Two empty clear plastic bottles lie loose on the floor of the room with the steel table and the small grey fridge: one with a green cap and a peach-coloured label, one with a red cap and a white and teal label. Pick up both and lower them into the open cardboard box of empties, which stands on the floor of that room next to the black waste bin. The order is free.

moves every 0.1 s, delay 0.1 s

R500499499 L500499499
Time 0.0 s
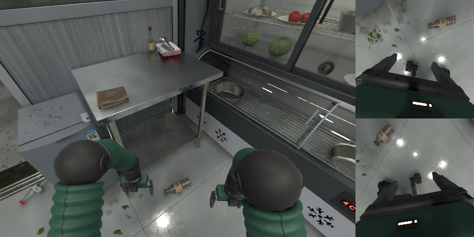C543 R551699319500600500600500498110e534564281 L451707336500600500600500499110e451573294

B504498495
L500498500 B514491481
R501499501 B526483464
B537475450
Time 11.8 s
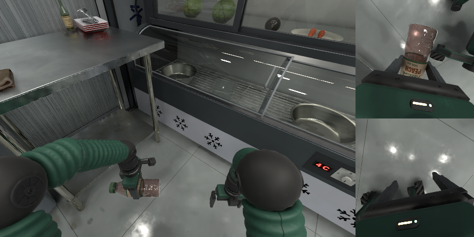C543 R551698320500600500600500499110e534564281 L455678329500600500499500400068e439557273

B492505544
B491506553
B490506561
B488507567
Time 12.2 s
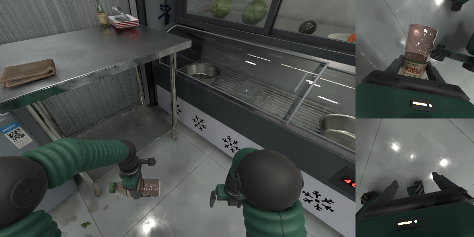C543 R551699319500600500600500499110e534564281 L455678329500600500499500400068e439557273

R500499499 B487508571
B487508575
B486508578
B486508579
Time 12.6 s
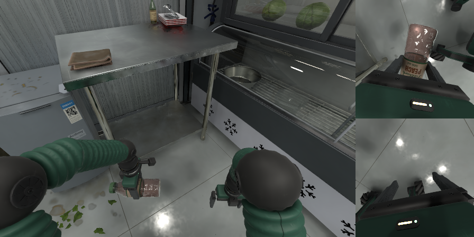C543 R551699319500600500600500499110e537564281 L455678329500600500499500400068e441557275

B486508578
B487508576
B487508572
B488507567
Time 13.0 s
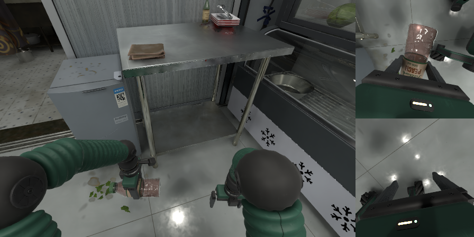C543 R551699319500600500600500499110e536564281 L455678329500600500499500400068e441557275

B489506562
B491506555
B492505546
B494504536
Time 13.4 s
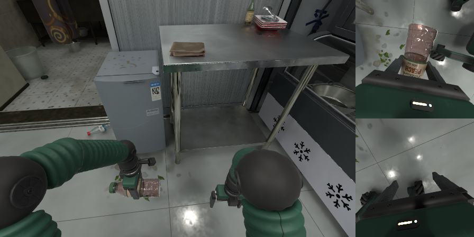C543 R551699319500600500600500499110e536564281 L455678329500600500499500400068e440557274

B495503527
B497502517
B499501508
B502502507
